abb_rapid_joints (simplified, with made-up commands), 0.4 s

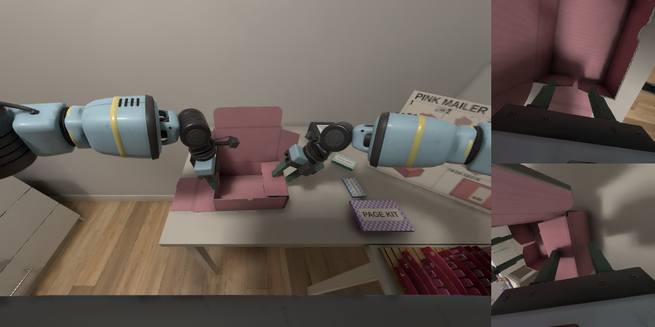R joints 121 42 -112 98 113 -44 39, 530 -126 78, 6 52 -85, 8 -85 -52, 55. L joints 122 28 -108 97 93 -67 -20, 519 98 82, 7 -11 -99, -100 -3 -6, 61. Torso joints 412. Base. Head 0 48. Camera 187 -1 517, 67 0 -74, 0 -100 0
T_ROB_R: MoveAbsJ [120.9,41.9,-112.4,97.5,112.8,-44.3,39.2], v10, fine, tool0;
T_ROB_R: g_MoveTo 54.8;
T_ROB_L: MoveAbsJ [122.5,28.2,-108.4,97.3,92.7,-66.8,-20.3], v10, fine, tool0;
T_ROB_L: g_MoveTo 61.4;
Set_torso [412.4];
Set_base [0.0,0.0,0.0];
Set_head [0.0,48.0];

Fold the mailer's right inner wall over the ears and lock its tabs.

T_ROB_R: MoveAbsJ [129.3,33.6,-124.1,105.6,78.4,-37.6,72.6], v150, fine, tool0;
T_ROB_R: g_MoveTo 51.8;
T_ROB_L: MoveAbsJ [120.8,27.7,-109.3,96.2,92.5,-66.2,-20.9], v30, fine, tool0;
T_ROB_L: g_MoveTo 63.3;
Set_torso [411.5];
Set_base [0.0,-0.1,0.0];
